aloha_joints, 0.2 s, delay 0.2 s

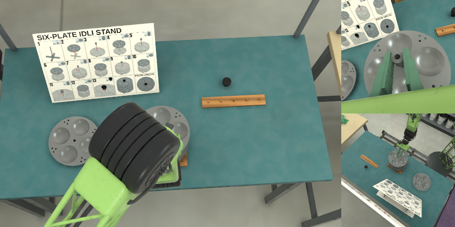R joints 2 51 125 134 51 3, 848 103 199, 60 54 -59, 67 -74 0, 18. Torso joints 873. Base. Camera 505 -193 1497, 28 21 -93, 62 -78 1
[0.042, 0.897, 2.182, 2.336, 0.896, 0.053, 0.18, 0.873, 0.000, 0.000, 0.000]

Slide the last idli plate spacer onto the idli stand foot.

[0.042, 0.937, 2.173, 2.353, 0.916, 0.027, 0.10, 0.873, 0.000, 0.000, 0.000]
